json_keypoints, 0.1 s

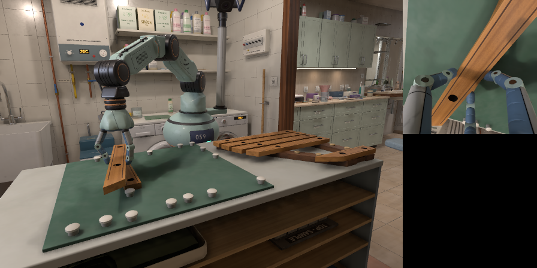R 489 -471 80, 0 -1 -100, 10 99 -1, 54, tips 0 -35 148, 26 23 147, -30 19 147. Base. Camera 1203 -534 294, -88 42 -21, 43 90 -3
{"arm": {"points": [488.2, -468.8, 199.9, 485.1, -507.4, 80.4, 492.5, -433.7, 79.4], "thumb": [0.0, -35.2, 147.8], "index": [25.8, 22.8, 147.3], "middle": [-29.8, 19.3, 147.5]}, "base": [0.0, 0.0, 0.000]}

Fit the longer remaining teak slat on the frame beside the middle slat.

{"arm": {"points": [497.7, -415.3, 202.9, 491.8, -446.0, 83.3, 504.4, -388.0, 82.5], "thumb": [0.0, -13.4, 140.7], "index": [24.1, 14.8, 146.3], "middle": [-22.9, 2.1, 143.2]}}
